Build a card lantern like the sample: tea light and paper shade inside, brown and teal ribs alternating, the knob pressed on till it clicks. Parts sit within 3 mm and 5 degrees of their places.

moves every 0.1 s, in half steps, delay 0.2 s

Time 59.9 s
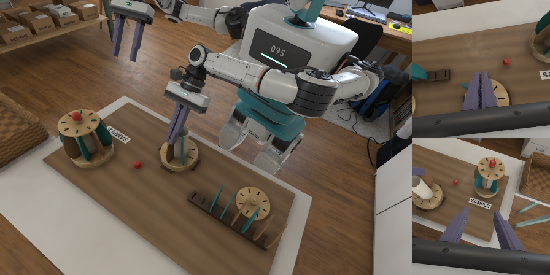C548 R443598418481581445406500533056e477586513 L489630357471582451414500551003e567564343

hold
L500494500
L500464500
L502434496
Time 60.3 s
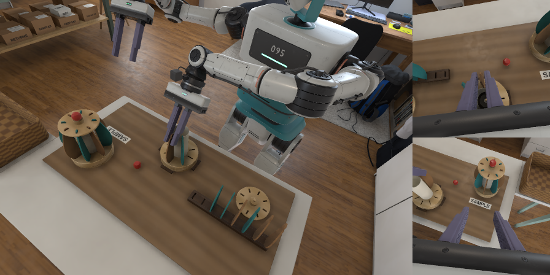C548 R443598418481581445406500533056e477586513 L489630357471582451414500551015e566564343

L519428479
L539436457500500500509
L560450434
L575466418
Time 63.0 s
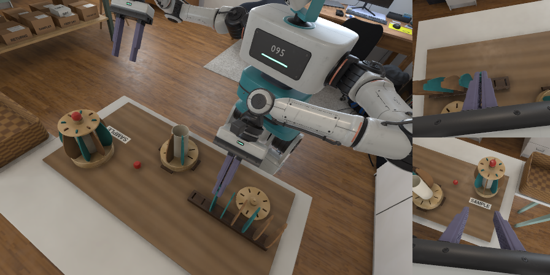C548 R443598418481581445405500533056e477586513 L525632316472583452414500551003e610566314

L459432517500514500500
L431442532500520500500
L408456543500528500500
L394466552498534500500
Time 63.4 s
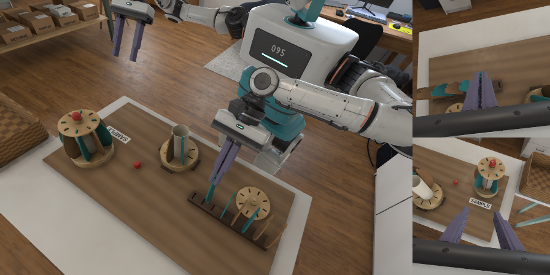C548 R443598418481581445406500533056e477586513 L519618319468583454418500557003e609559315

L390472556498536502500
L392478560500538502500
L394482564502540502500e437500538
L403490573500538502500e441502540
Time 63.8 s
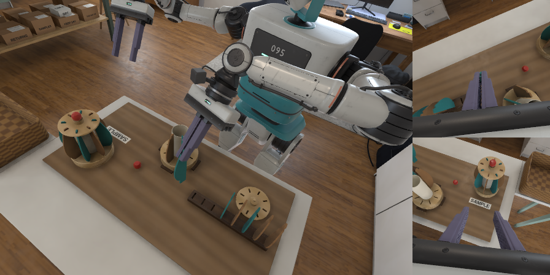C548 R443598419481581445406500533056e477586513 L496611331458583463435501576003e594557322

L419498585500536502500e445504540
L453512594500534502500e463508527
L495528598500532502500
L523540585500526502500
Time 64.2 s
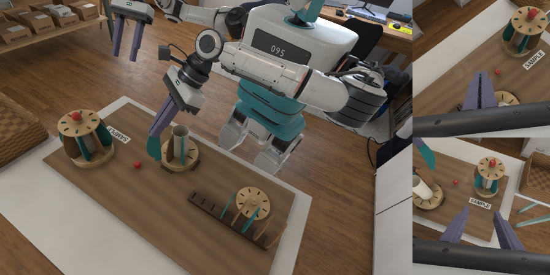C548 R443598419481581445406500533056e477586513 L477609348450583477458500591003e580557331

L532550559502518500500
L525550533502512500500
L512540514
L504526504
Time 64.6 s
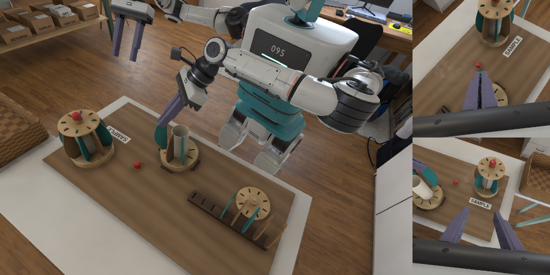C548 R443598419481581445405500533056e477586513 L482619365446583486475500597003e579561331

L500518500
L500514498
L500512498
L500510498
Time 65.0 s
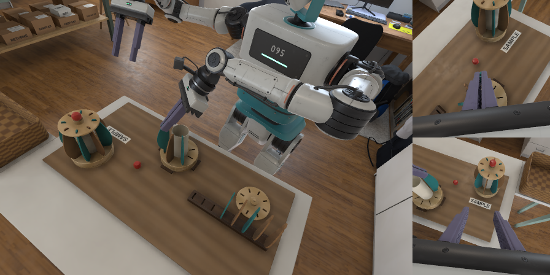C548 R443598419481581445406500533056e477586513 L483624366446583487476500597003e579564330

L498508500
L498506500
hold
hold
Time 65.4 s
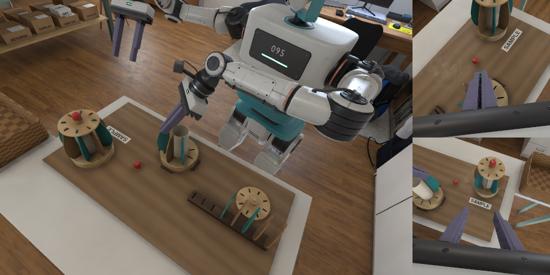C548 R443598418481581445406500533056e477586513 L482626365446583487476500597003e579565330

hold
L500508500
L500516500
L500516500
L500512500
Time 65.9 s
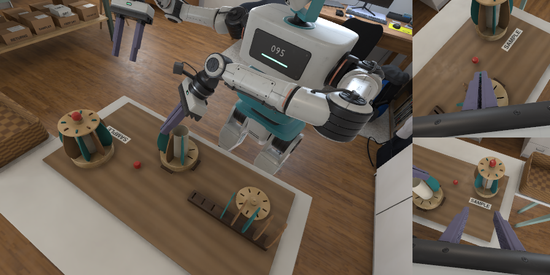C548 R443598419481581445406500533056e477586513 L482628365446583487476500597003e579566330

L500508500
L500506500500500500512
hold
hold
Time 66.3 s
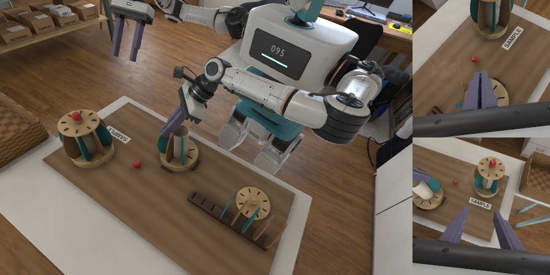C548 R443598419481581445406500533056e477586513 L482630365445583486476500597003e579567329

hold
hold
hold
L500494500
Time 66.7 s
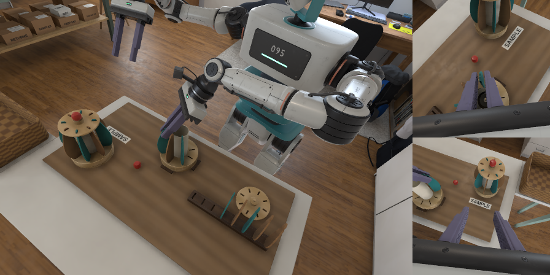C548 R443598418481581445405500533056e477586513 L482630365446583486476500597015e579567329

L500466500
L502436496500498500500
L515428482500492498500
L533438465500484498509
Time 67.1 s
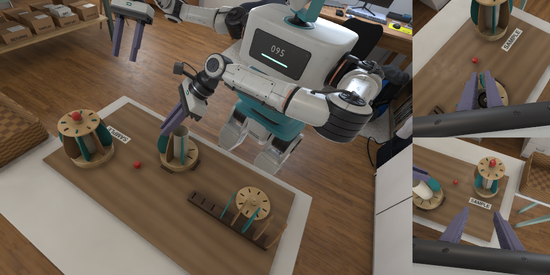C548 R443598418481581445405500533056e477586513 L482625365445583486476500597015e579566329

L558458444500478500500
L577480423500472500500e565476464
L585496415500466500500
L587508415500464498500
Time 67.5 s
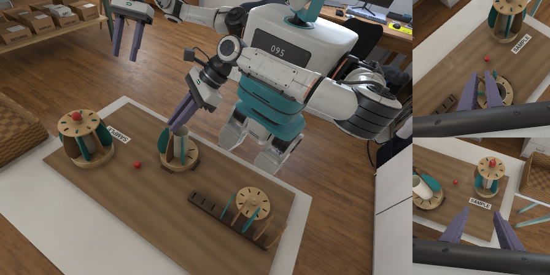C548 R443598419481581445405500533056e477586513 L492613356448583479463500593015e586559326

L587512413500462498500
L587514413500462498500
L589516415500464498500
L587516415500464498500e571506480
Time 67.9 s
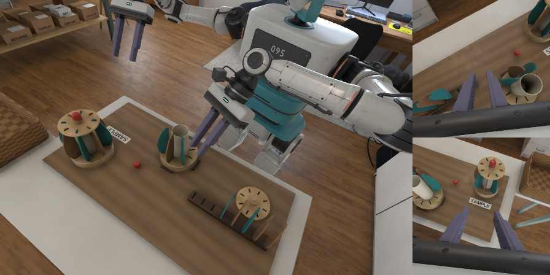C548 R443598418481581445405500533056e477586513 L511615336456583466439499579024e601558318

L587516417500466498500e571504486
L585516419500468498500
L574522428500476498500
L562530442498484498500
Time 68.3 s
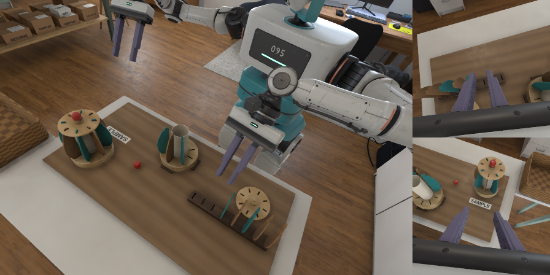C548 R443598419481581445405500533056e477586513 L530618318466583456420499560024e618559313

L535544467498490500500
L510552490500496500500
L500546500
L498532500
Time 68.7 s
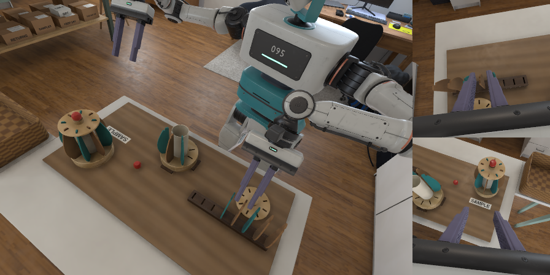C548 R443598418481581445405500533056e477586513 L541626307471583453414500551024e630565312

L500516500
hold
hold
L500500500500500500476
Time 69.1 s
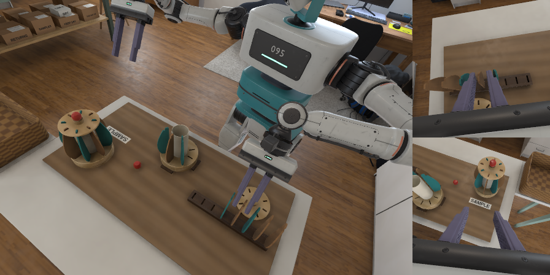C548 R443598419481581445405500533056e477586513 L541632307472583453414500551024e629568311

hold
hold
hold
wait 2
L500494500
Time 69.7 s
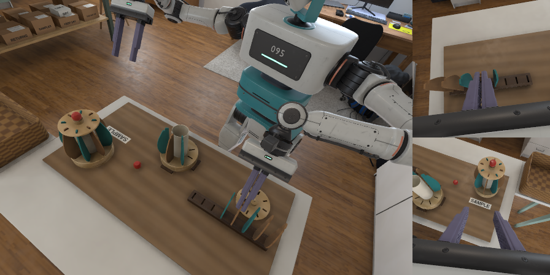C548 R443598418481581445405500533056e477586513 L541632307472583453414500551003e629568311

L500466500e498478504
L502436504500502500500e504466506
L511418518500512500500e526466507
L523416537500524500500e546468510
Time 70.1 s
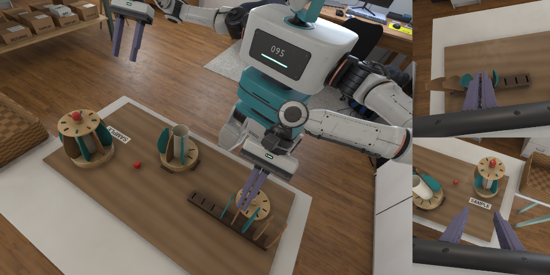C548 R443598418481581445406500533056e477586513 L541629307472583453414500551003e629566311

L518424565500534500500e538474509
L501438590500540498500e514476506
L476456603500542498500e482476503
L456468609500546498500e460474503
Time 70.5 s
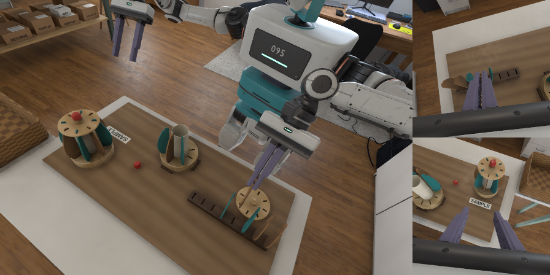C548 R443598418481581445405500533056e477586513 L544611316464583458424500565003e637559313

L442478608502548500500e446476504
L434484606502550500500e440482504
L431488602502552500500e434492506
L427492600502552500500e430496508
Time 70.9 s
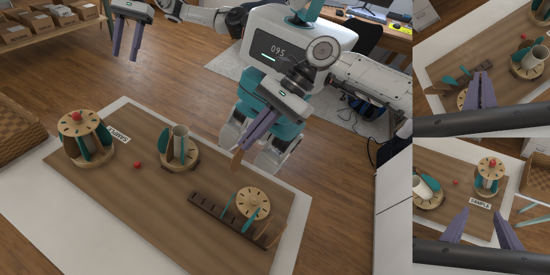C548 R443598419481581445406500533056e477586513 L536603339453584472450501587003e629554314

L425496598502552502500e428500512
L423498595500550502500
L417502591500550502500
L413508585502548502500
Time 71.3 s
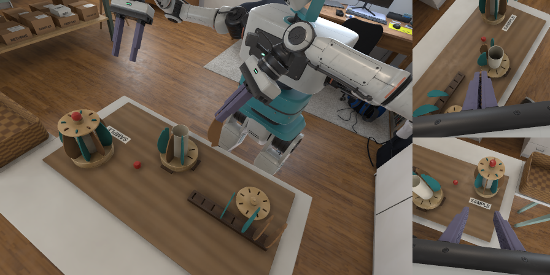C548 R443598418481581445406500533056e477586513 L521601361446584493488500599003e613552317

L410520569502546502500
L406532547502544502500
L414550511500540502500
L427562480500534502500
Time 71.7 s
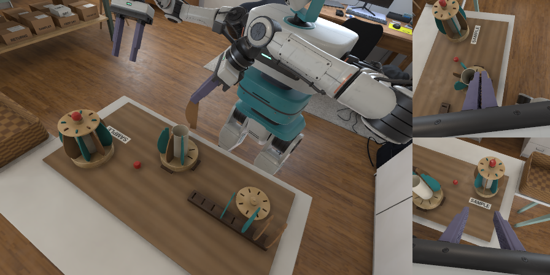C548 R443598419481581445406500533056e477586513 L502603380447584513524500597003e594556322

L449564462500524502500
L471558459500516500500
L487546472
L496534490
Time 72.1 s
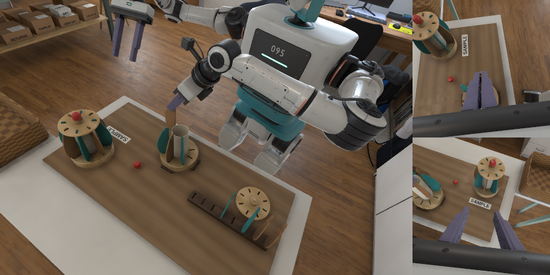C548 R443598418481581445406500533056e477586513 L486615379452584527549500587003e584568325

L500522498
L500514498
L502514498
L502514500
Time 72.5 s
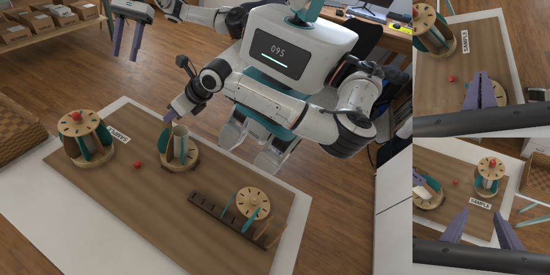C548 R443598419481581445406500533056e477586513 L484623376453584528552500586003e584573325

L500512500
L498510500500500500500
hold
hold
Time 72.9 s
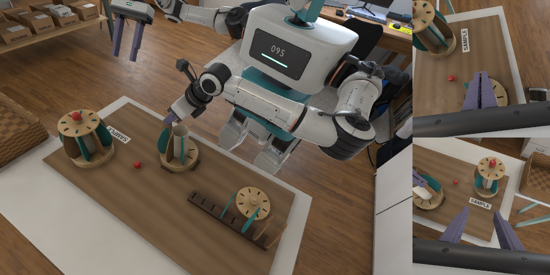C548 R443598419481581445406500533056e477586513 L484626376453584528551500586003e584574325

hold
L500506500
L500514500
L500516500
L500512500
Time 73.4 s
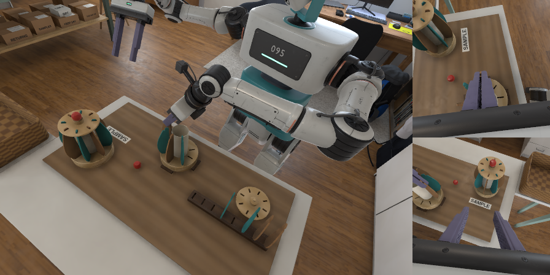C548 R443598419481581445406500533056e477586513 L484627376453584528551500586003e584575325

L500510500
L500506500500500500512
hold
hold
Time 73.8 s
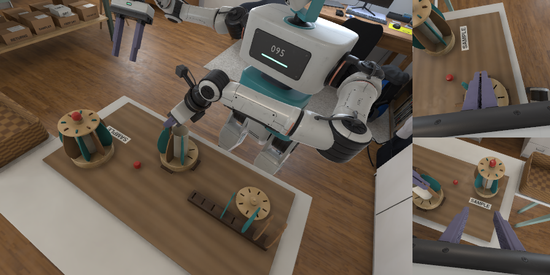C548 R443598419481581445406500533056e477586513 L484630376453584528551500586003e584577325

hold
L500496500
L500466500
L502434498500498500500
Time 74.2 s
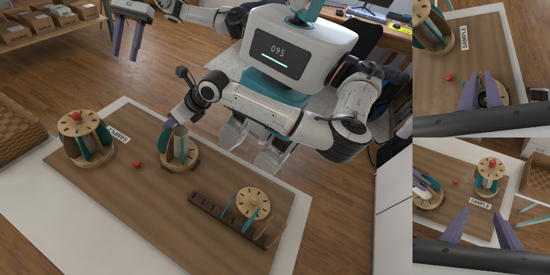C548 R443598418481581445405500533056e477586513 L484630376453584528551500586015e584577325

L515424480500484500500e520448491
L532432455500466500509
L550446430500450500500
L563462412500440500500
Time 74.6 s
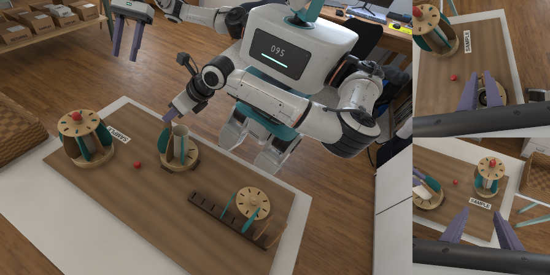C548 R443598419481581445406500533056e477586513 L485619374451584526547500588015e585570324

L569474404500434500500
L571482404500430498500
L571492404500430498500
L571502404500430498500
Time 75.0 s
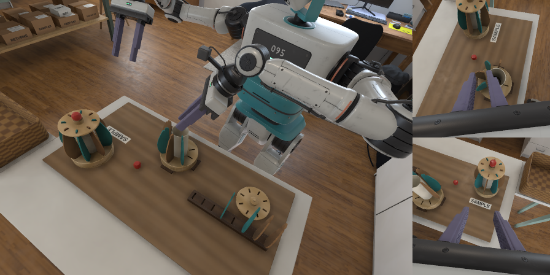C548 R443598418481581445405500533056e477586513 L498609356445583503505500600024e601560318

L575512404500428498500e542486493
L577520405500430498500e538490495
L577528405500432500500e532500495
L575536410500438500500
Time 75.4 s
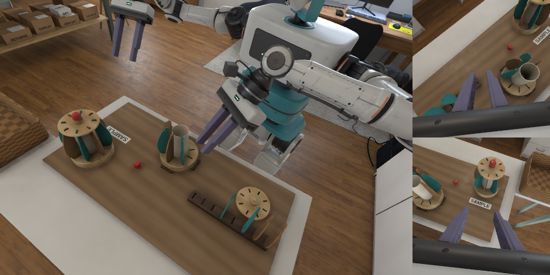C548 R443598419481581445405500533056e477586513 L514609334451584474453500588024e612557315

L562550428500450498500
L546562450500464498500
L525566473500480498500
L508560492
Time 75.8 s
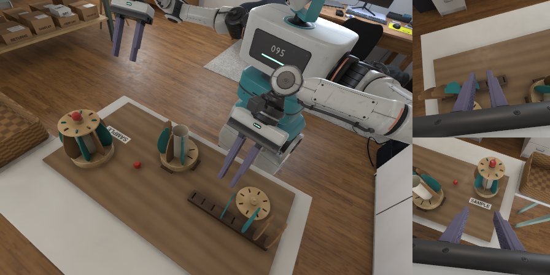C548 R443598418481581445405500533056e477586513 L530617315468584456419500559024e620559313

L500546500
L498532502
L500516502
hold
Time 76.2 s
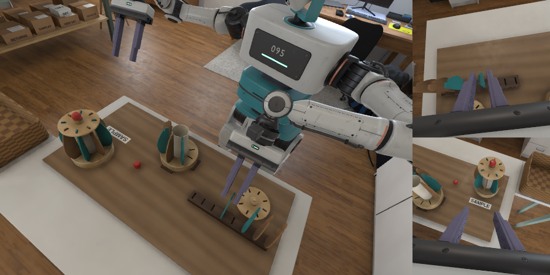C548 R443598419481581445406500533056e477586513 L533630312472584453414500551024e620565312

L500500500
hold
L500500500500500500476
hold
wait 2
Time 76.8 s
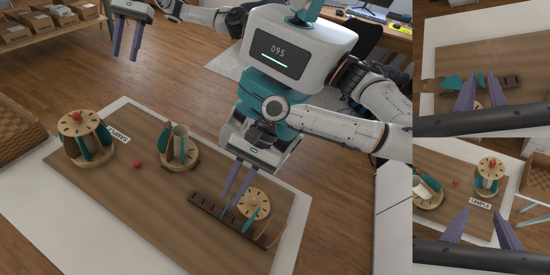C548 R443598418481581445406500533056e477586513 L533632312472584453414500551024e619566312

L500494500
L500466498e502478504
L498438502500504500500e506466506
L489424524500524500500e518468505
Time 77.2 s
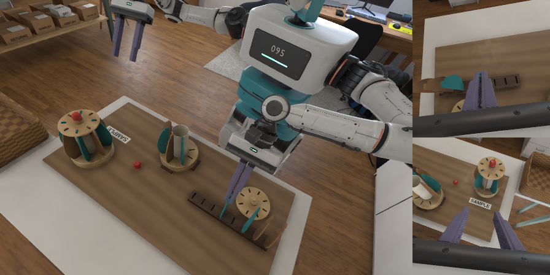C548 R443598418481581445405500533056e477586513 L533632312472584453414500551003e619566312

L478426547500544500500e526472503
L470438567500558500500e522478503
L465452579500564500500
L465464583500566500500
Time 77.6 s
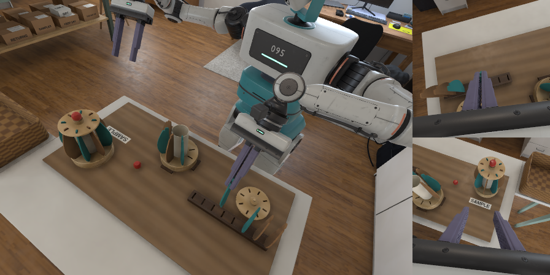C548 R443598418481581445405500533056e477586513 L531617317465584459424500565003e623559313

L467472585502568500500
L467480585502568500500
L467484581502566500500
L467488581500566500500e478506499
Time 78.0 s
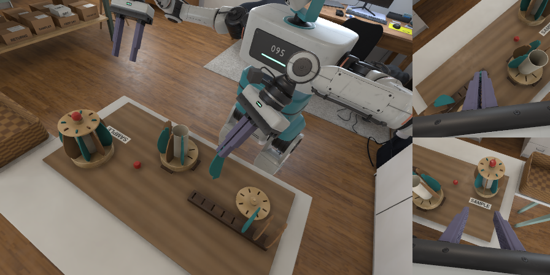C548 R443598419481581445405500533056e477586513 L524608335449584481465501594003e624557313

L469490579500568502500e472508501
L469494579500568502500
L469496579502566500500
L467500579500566500500
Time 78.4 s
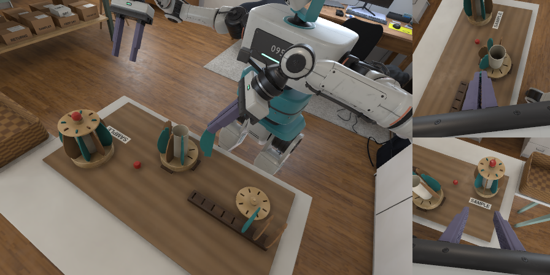C548 R443598419481581445406500533056e477586513 L517605353446584508516500599003e619559313

L465504577500568500500
L458512573500568500500
L452520564500566502500
L442536548500566502500
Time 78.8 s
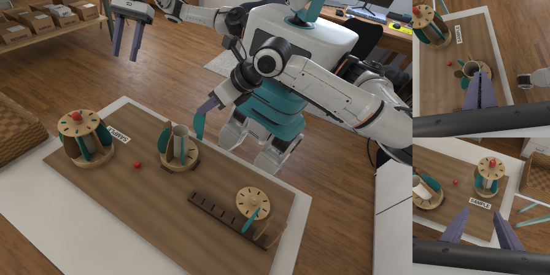C548 R443598419481581445406500533056e477586513 L510605371458584534562500578003e604563316

L437550530500562502500
L448558510500548502500
L464556495498532502500
L482544491498516502500
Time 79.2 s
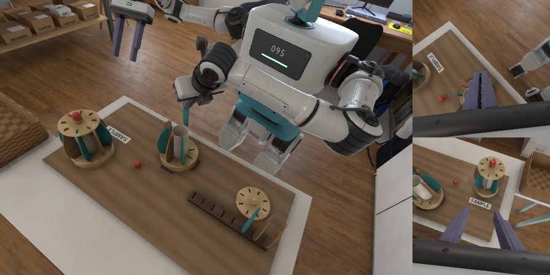C548 R443598419481581445406500533056e477586513 L498612382480584551592499539003e582571327

L494532496
L498522498
L500516498
L500512498
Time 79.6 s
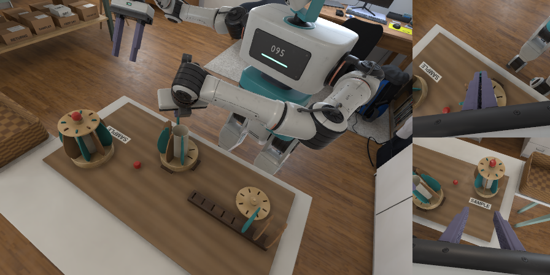C548 R443598418481581445405500533056e477586513 L493622382487584553597500524003e574577333

L500512498
L498510500
L500508502
L500506502
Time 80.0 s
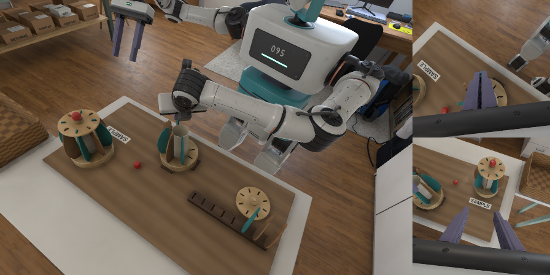C548 R443598418481581445405500533056e477586513 L493625381487584553597500524003e575578332

hold
L500500500
hold
L500500500
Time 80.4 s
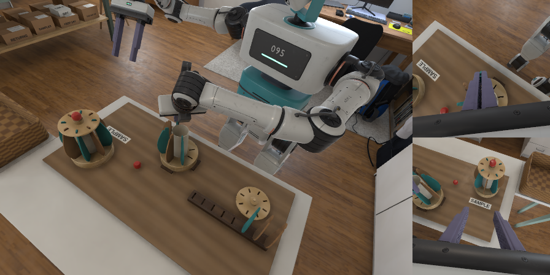C548 R443598418481581445406500533056e477586513 L492627382487584553597500524003e575579332

L500506500
L500514500
L500516500
L500514500
L500508500
L500504500500500500512
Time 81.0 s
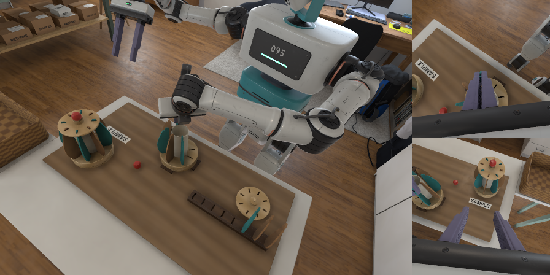C548 R443598418481581445406500533056e477586513 L492629382487584553597500524003e575580332

L500502500
hold
hold
hold
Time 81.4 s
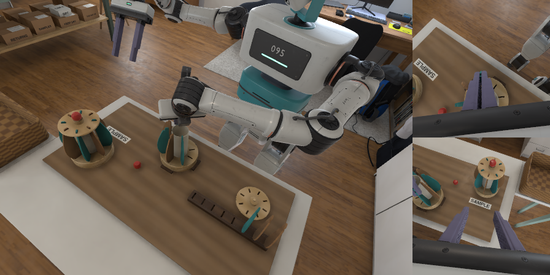C548 R443598419481581445406500533056e477586513 L492630382487584553597500524003e575581332

hold
L500494500
L500466500
L504438496498502500500
L527442469494508498500
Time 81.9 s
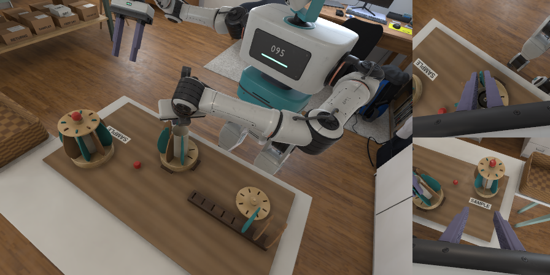C548 R443598418481581445406500533056e477586513 L492630382487584553597500524015e575580332

L554460438490514498509
L573476414486520498500
L581484405482526497500
L581486403480530497500e549470470
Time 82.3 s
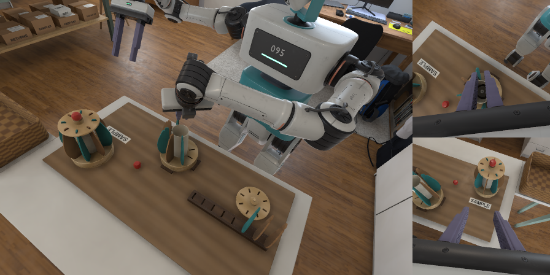C548 R443598419481581445405500533056e477586513 L498618375490586550598500519015e578574329

L581488401478530497500
L581490401476530499500
L581492401476532499500
L579502401476532501500
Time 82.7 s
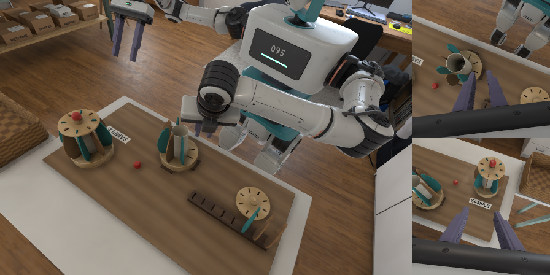C548 R443598419481581445405500533056e477586513 L516615353500593538600501498024e589568322

L577516401478532503500
L575520398478532505500
L575520400478530505500
L575522402480526505500
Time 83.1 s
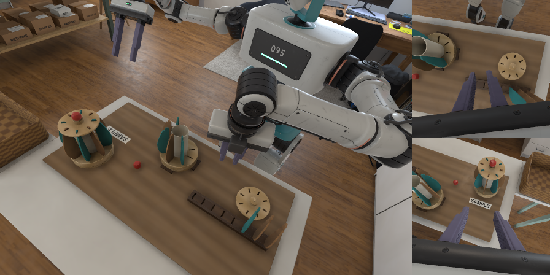C548 R443598419481581445405500533056e477586513 L533616331504598520597501474024e603567316

L573524404484524505500
L565528414488520506500e572510492
Re498504498 L552532430490514504500e560508496
L529544459494508502500
